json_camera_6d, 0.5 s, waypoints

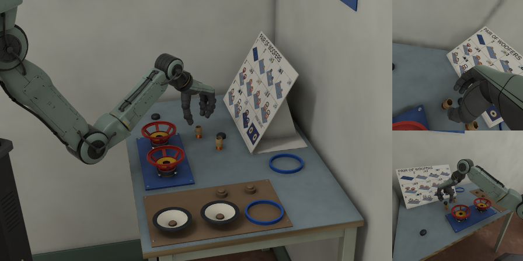R 5 -49 2021, 7 87 49, 70 -39 59, 48, tips 19 22 149, 31 89 150, 8 91 150, -13 49 80. Base. Camera 999, -5 -88 -48
{"arm": {"position": [0.005, -0.049, 2.021], "rotation": [-0.709, -0.309, 0.635, 0.703, -0.392, 0.594], "gripper": 0.048, "thumb": [0.019, 0.022, 0.149], "index": [0.031, 0.089, 0.150], "middle": [0.008, 0.091, 0.150], "ring": [-0.013, 0.049, 0.080]}, "base": [0.000, 0.000, 0.000]}

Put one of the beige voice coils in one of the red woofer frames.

{"arm": {"position": [0.005, -0.038, 2.026], "rotation": [-0.708, -0.307, 0.636, 0.703, -0.399, 0.589], "gripper": 0.029, "thumb": [0.019, 0.032, 0.148], "index": [0.031, 0.079, 0.150], "middle": [0.008, 0.081, 0.149], "ring": [-0.013, 0.049, 0.080]}, "base": [0.000, 0.000, 0.000]}
